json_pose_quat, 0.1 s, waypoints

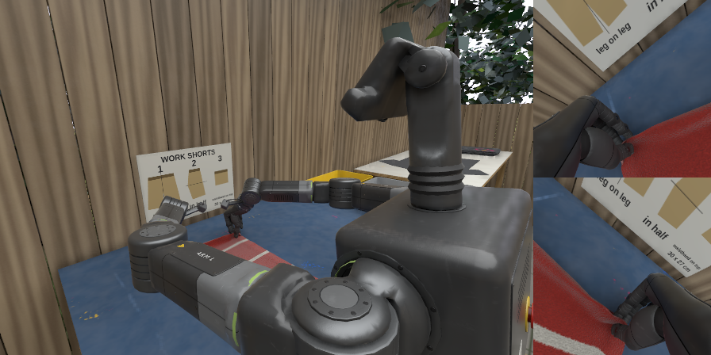R 727 -123 19, 2 0 -100, 100 0 2, 2, tips 13 32 125, 19 49 125, 4 49 126, -13 47 122, -28 49 109. L 760 115 24, 5 0 -100, -100 0 -5, 1, tips 15 -36 125, 23 -53 126, 3 -49 127, -13 -47 121, -27 -49 109. Base. Camera -49 406 491, 71 -65 -26, -68 -73 -3
{"right": {"position": [0.727, -0.123, 0.019], "rotation": [0.007, 0.707, 0.708, 0.008], "gripper": 0.002, "thumb": [0.013, 0.032, 0.125], "index": [0.019, 0.049, 0.125], "middle": [0.004, 0.049, 0.126], "ring": [-0.013, 0.047, 0.122], "little": [-0.028, 0.049, 0.109]}, "left": {"position": [0.760, 0.115, 0.024], "rotation": [0.017, -0.706, 0.707, -0.018], "gripper": 0.001, "thumb": [0.015, -0.036, 0.125], "index": [0.023, -0.053, 0.126], "middle": [0.003, -0.049, 0.127], "ring": [-0.013, -0.047, 0.121], "little": [-0.027, -0.049, 0.109]}, "base": [0.000, 0.000, 0.000]}

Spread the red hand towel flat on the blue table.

{"right": {"position": [0.728, -0.123, 0.018], "rotation": [0.011, 0.707, 0.707, 0.012], "gripper": 0.000, "thumb": [0.018, 0.059, 0.115], "index": [0.020, 0.035, 0.119], "middle": [0.004, 0.043, 0.122]}, "left": {"position": [0.761, 0.115, 0.024], "rotation": [0.021, -0.706, 0.707, -0.021], "gripper": 0.000, "thumb": [0.017, -0.058, 0.117], "index": [0.020, -0.041, 0.121], "middle": [0.004, -0.041, 0.123], "little": [-0.027, -0.050, 0.109]}}
